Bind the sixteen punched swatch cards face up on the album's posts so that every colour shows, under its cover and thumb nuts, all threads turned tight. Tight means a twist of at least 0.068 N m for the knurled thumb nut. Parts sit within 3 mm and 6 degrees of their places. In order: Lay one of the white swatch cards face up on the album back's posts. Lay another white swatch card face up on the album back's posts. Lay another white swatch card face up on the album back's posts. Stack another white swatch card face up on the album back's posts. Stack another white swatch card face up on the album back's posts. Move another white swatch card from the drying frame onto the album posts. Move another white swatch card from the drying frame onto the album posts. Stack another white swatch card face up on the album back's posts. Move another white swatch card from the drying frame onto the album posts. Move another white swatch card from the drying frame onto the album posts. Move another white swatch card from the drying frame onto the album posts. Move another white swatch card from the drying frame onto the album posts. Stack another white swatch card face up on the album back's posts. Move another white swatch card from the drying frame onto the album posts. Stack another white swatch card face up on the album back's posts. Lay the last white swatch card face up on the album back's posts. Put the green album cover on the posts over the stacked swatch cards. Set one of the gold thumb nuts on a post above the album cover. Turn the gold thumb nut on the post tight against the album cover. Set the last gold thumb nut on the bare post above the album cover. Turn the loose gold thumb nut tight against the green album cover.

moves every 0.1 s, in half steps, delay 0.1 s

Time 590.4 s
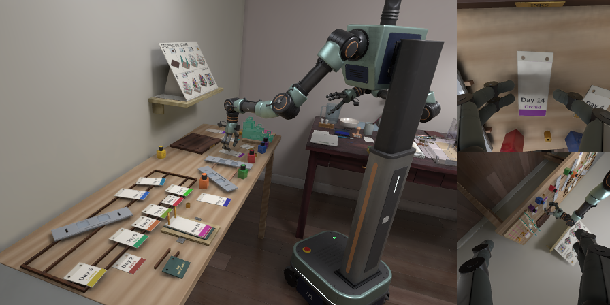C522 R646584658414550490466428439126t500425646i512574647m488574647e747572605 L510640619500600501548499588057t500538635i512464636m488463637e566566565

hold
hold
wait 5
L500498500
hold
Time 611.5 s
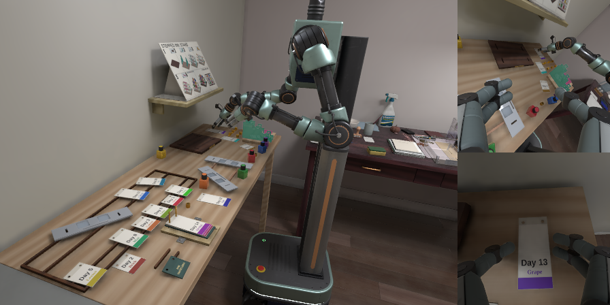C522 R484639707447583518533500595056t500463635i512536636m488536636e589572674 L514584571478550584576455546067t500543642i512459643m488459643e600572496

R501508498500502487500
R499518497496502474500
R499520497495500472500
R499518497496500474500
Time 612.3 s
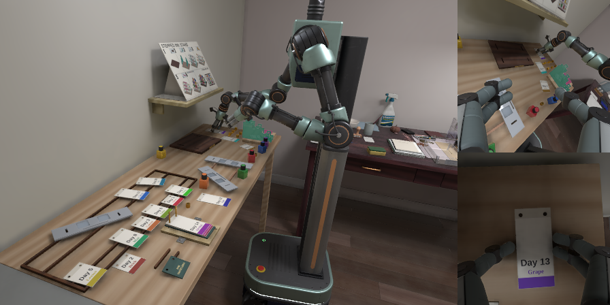C522 R484644707472595514533495594056t500463635i512536636m488536636e572571671 L514584571478550584576455546067t500543642i512459643m488459643e600572496

R503508499496500489500t500499501
Rm500501501
Rt500499502
Rt500501499i500496494m500495495
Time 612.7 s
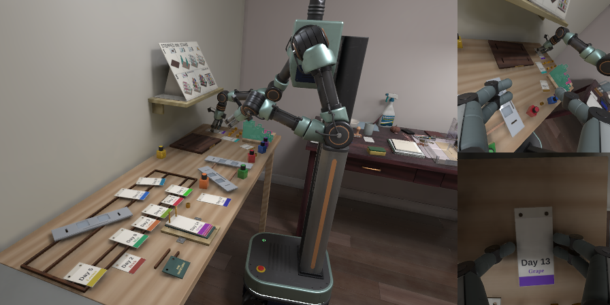C522 R484644706478597512533496594056t500463635i512536636m488537636e569570671 L514584571478549584576455546067t500543642i512459643m488459643e600572496

Rt500505495i500495494
Ri500495496m500495495
Ri500498499
Rt500499503i500500501m500499500
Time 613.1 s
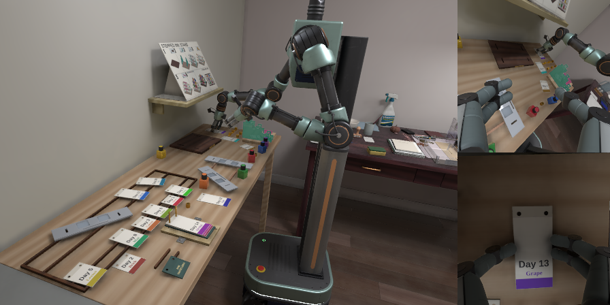C522 R484646707478597512533496594048t500467630i512531631m488533631e569570671 L514584571478550584576455546067t500543642i512459643m488459643e600572496

Ri500501500
Rt500500502i500498499m500497499
Rt500501500
R502500501
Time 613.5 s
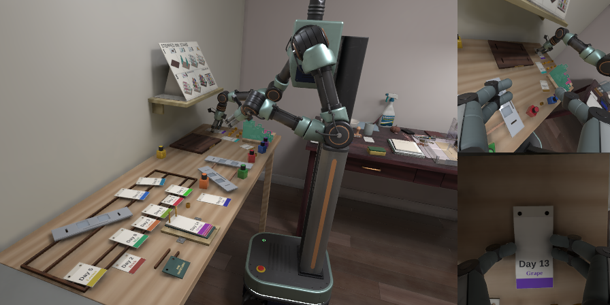C522 R484645707478597512533495594048t500466632i512530630m488533631e569570671 L514584571478550584576455546067t500543642i512459643m488459643e600572496

R503496499505500509500t500502499
R504488500507500519500t500502499m500497499
R505480498509500528500
R504472500512500532500
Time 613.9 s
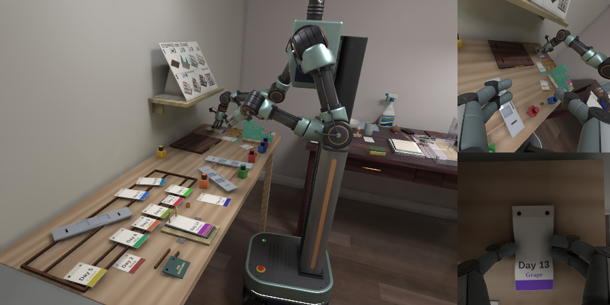C522 R484643707468593516533495594047t500466632i512529630m488532631e577572671 L514584571479550584576455546067t500543642i512459643m488459643e600572496

R505468498513498534500
R503462497512498532500
R503454499506498520500
R501446498
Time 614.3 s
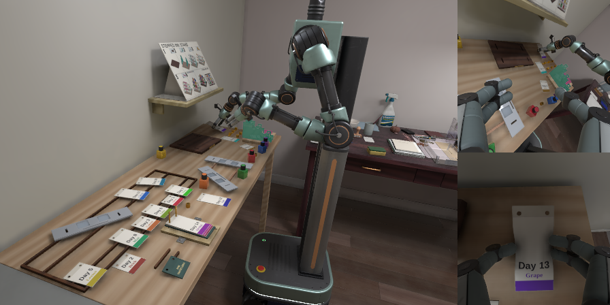C522 R485636707449583522533495594047t500466632i512529630m488532631e590573673 L514584571478550584576455546067t500543642i512459643m488459643e600572496

R500442500
R501446498
R501464498
hold
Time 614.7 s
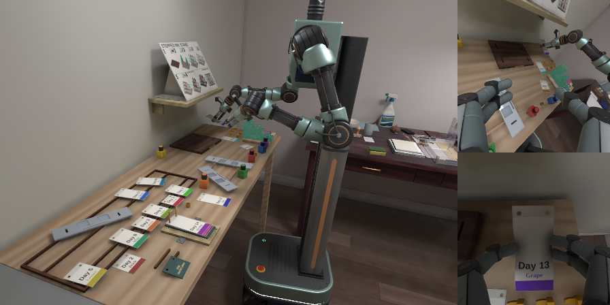C522 R484626706449583522533496594047t500466632i512529630m488532631e592571677 L514584571478550584576455546067t500543642i512459643m488459643e600572496

hold
hold
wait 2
B500504502
B499511506
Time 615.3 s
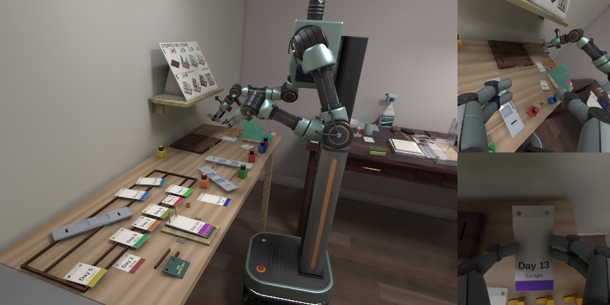C522 R484626706449583522533496594047t500466632i512529630m488532631e592571676 L514584571478550584576455546067t500543642i512459643m488459643e600572496

B498519510
R501494494502500501500 B497527515
B496535519
B495542523
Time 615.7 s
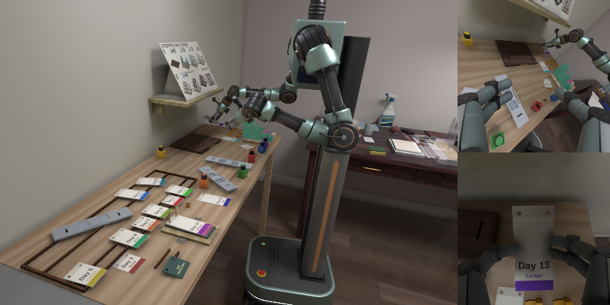C522 R478626691448583520529496596047t500466632i512529630m488532631e587571666 L514584558475550583574455549067t500543642i512459643m488459643e602572485

B495549526
B494553529
B493560533
B492563535
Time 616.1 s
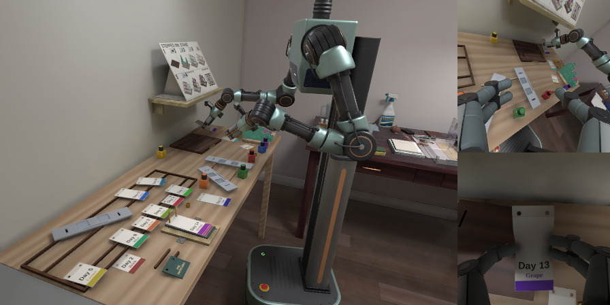C522 R468626659446583515521496598047t500466632i512529630m488532631e579571642 L514584529468550581570455555067t500543642i512459643m488459643e609572464

B492567537
B491570538
B491573540
B491575540
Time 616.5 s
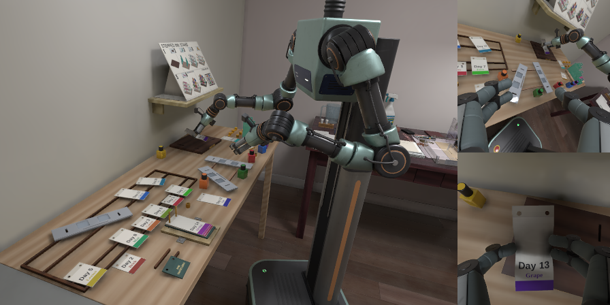C522 R459626615445583509510495599047t500466632i512529630m488532631e571571611 L519584490460550577563455563067t500543642i512459643m488459643e620572437

B491575541
B490575541
B490572540
B491571539
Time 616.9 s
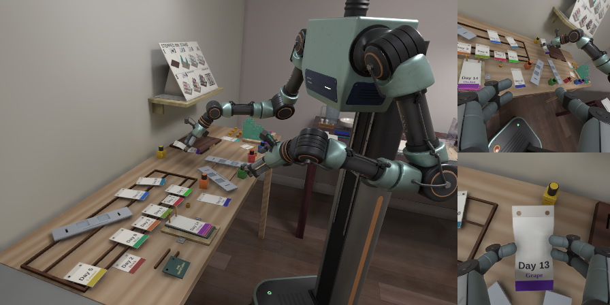C522 R454626567444583503499495600047t500466632i512529630m488532631e566571577 L529584450451549572556454570067t500543642i512459643m488459643e635572409

B492568537
R503498500 B492563534
B493558532
B494552529
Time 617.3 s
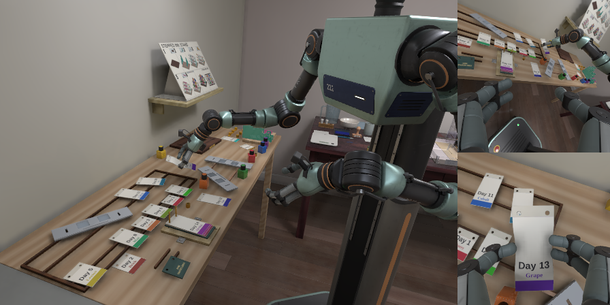C522 R455625525444583498488495599047t500466632i512529630m488532631e565571546 L541584416444549566548454575067t500543642i512459643m488459643e651572387

B495547526
B495541522
B496533518
B497526515
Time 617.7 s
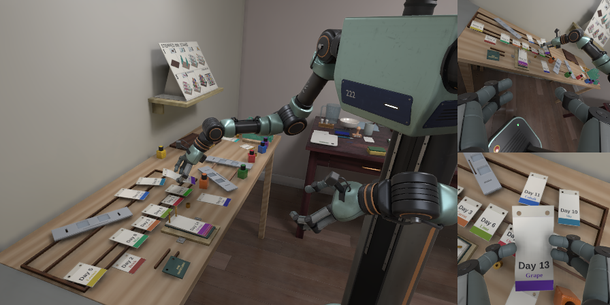C522 R458625498444583494482495598047t500466632i512529630m488532631e566571526 L551584395439549562543454578067t500543642i512459643m488459643e663572373

B499518510
B500510506
hold
hold
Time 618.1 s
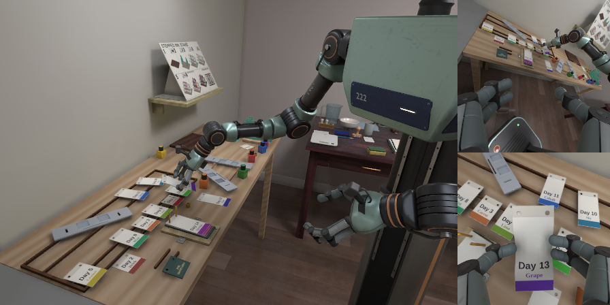C522 R459625490445583493480495598047t500466632i512529630m488532631e566571520 L554584389438549561541454579067t500543642i512459643m488459643e666572369

hold
hold
hold
hold
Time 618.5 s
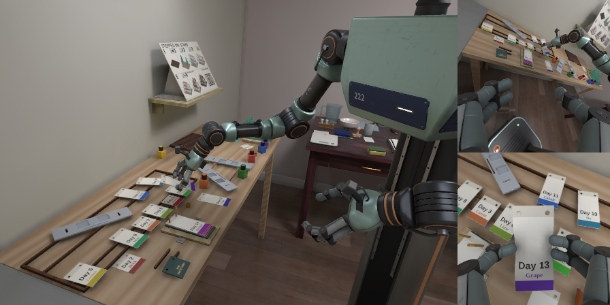C522 R459626491445583492480495598047t500466632i512529630m488532631e566571521 L554584390438550561541455579067t500543642i512459643m488459643e666572370

hold
hold
hold
R514496474498512489500
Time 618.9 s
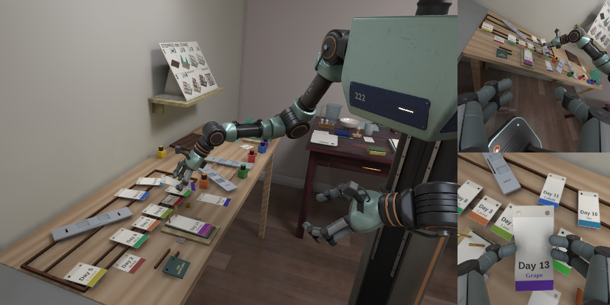C522 R459626490445583492480495598047t500466632i512529630m488532631e566571520 L554584390438550561541455579067t500543642i512459643m488459643e666572370

R525492441495526482500
R535490416494532477500
R540490402496534476500
R544492395498534475500
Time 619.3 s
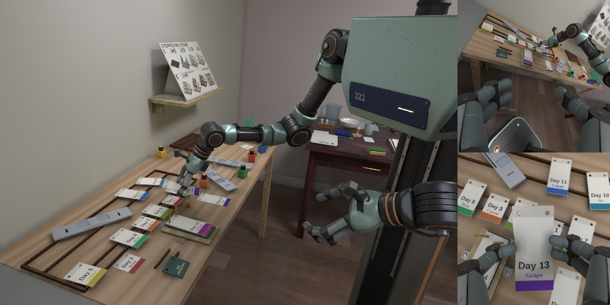C522 R465625476457590499500501600047t500466632i512529630m488532631e565576504 L554584390438550561541455579067t500543642i512459643m488459643e666572370

R544492397499534477500
R542500406500534478500
R537510416501534480500
R525524441501528484500
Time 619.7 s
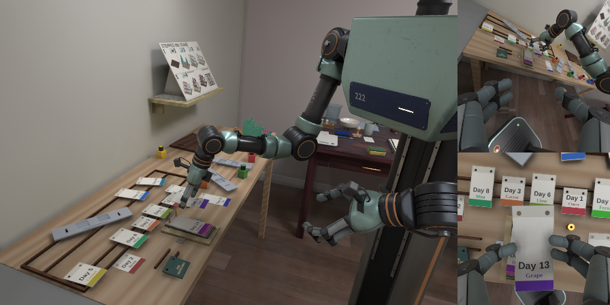C522 R475626454474596509527499596047t500466632i512529630m488532631e564578480 L554584390438549561541455579067t500543642i512459643m488459643e666572370

R515530468500520490500
R507522488501510494500
hold
R501498502
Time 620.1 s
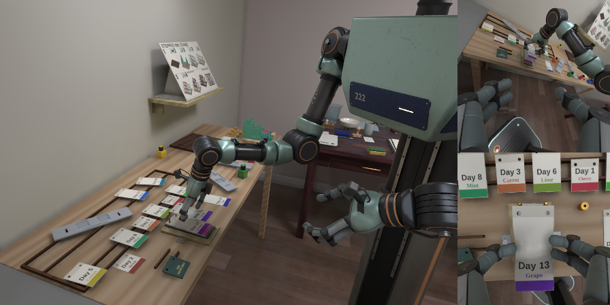C522 R476630451478597511534497594047t500466632i512529630m488532631e563577474 L554584390438550561541455579067t500543642i512459643m488459643e666572370

hold
hold
hold
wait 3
R501500502
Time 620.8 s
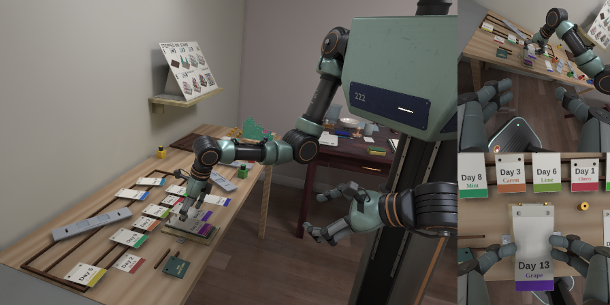C522 R476630452478597511533497594047t500466632i512529630m488532631e563577474 L554584390438549561541455579067t500543642i512459643m488459643e666572370

R499500503
hold
hold
hold
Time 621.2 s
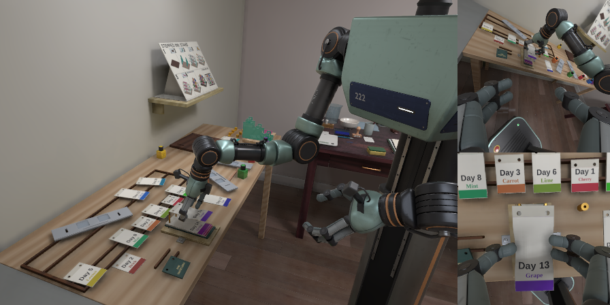C522 R476630452478597511533497594047t500466632i512529630m488532631e562577474 L554584390438549561541455579067t500543642i512459643m488459643e666572370

R489498505498500497500
R476500511497498492500
R478504510
R492508506
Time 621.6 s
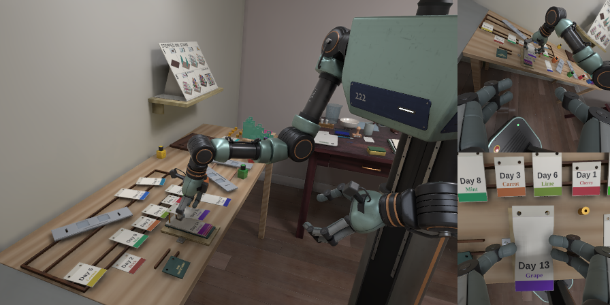C522 R472631453481598510532497595047t500466632i512529630m488532631e557575476 L554584390438549561541455579067t500543642i512459643m488459643e666572370

R501506502
R503500501499500498500
hold
R502498503499500498500
